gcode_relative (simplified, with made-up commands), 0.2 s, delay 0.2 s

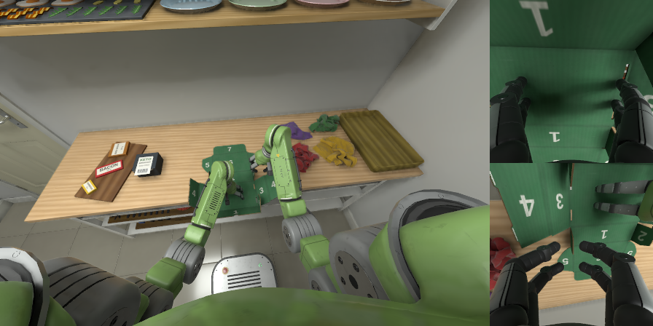R 508 -135 1011, 18 15 -97, -1 99 15, 27, tips 18 -23 145, 18 19 144, -18 19 144, -18 -20 144. L 438 32 874, 1 0 -100, 0 100 0, 126, tips 18 74 147, 18 -74 147, -18 -74 146, -18 74 147. Base. Camera 98 -11 1660, 56 -7 -82, -13 -99 0

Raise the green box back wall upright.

T1 G91 G1 X4.6 Y2.4 Z-27.3 A-0.5 B1.6 C0.1 S6.5
T1 M100 (thumb) 0.0 16.0 -4.7
T1 M100 (index) 0.0 -22.1 -7.9
T1 M100 (middle) 0.0 -21.2 -7.9
T1 M100 (ring) 0.0 21.7 -7.9
T2 G91 G1 X0.0 Y0.0 Z0.0 A0.0 B0.0 C0.0 S116.9
T2 M100 (thumb) -0.3 0.2 1.0
